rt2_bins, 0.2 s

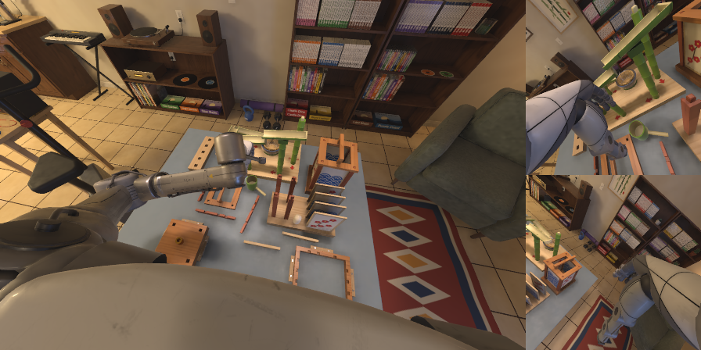R 472 -440 590, 0 0 -100, 99 17 0, 104, tips 9 -10 133, 25 112 135, 6 113 135, -11 113 131. L 531 159 225, 0 0 -100, -100 -9 0, 78, tips 11 -4 134, 24 -98 136, 7 -98 135, -12 -99 132. Base. Head 12 55. Camera 124 14 771, 56 12 -82, 21 -98 0

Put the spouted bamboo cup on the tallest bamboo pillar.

0 128 128 128 128 128 128 0 128 128 128 128 128 128 128 128 128 128 128 128 128 128 92 128 128 128 61 128 128 128 128 128 128 128 128 128 128 128 128 128 128 128 128 128
